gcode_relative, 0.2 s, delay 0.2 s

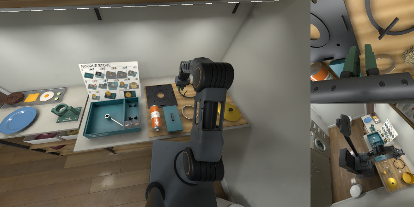R 576 15 122, -1 -1 -100, 18 -98 1, 14. Base. Camera 11 171 715, 57 4 -82, 7 -100 0

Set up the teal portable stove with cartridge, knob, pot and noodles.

G91 G1 X4.8 Y5.6 Z-21.3 A-0.1 B-0.3 C0.4 S13.9
